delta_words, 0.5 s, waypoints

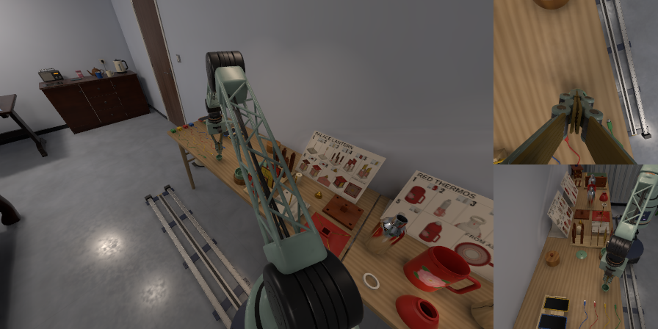R -200 729 1019, 1 100 -2, -95 1 -33, 0. Camera 825, 0 64 77, 100 0 0

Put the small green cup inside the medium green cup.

R left 10 down 15 away 12 tipaway 1 tipleft 1
